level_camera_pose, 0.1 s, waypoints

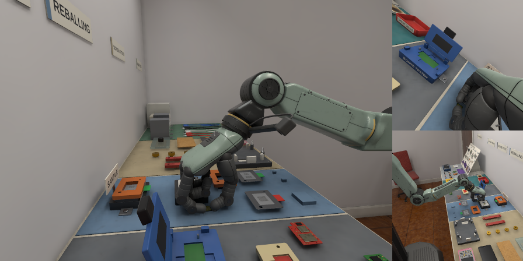R 18 236 364, 2 100 -4, -98 1 -21, 0, tips 22 41 129, 24 69 130, 8 52 85, -13 49 75. Base. Camera 234, 0 20 98, 100 2 0
R505559341502600496402501479000t500500500i500500500m500500500r500500500 B500500500

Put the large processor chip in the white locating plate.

R505560341503600497402502479000t500503499i500497499m500501498r500501498
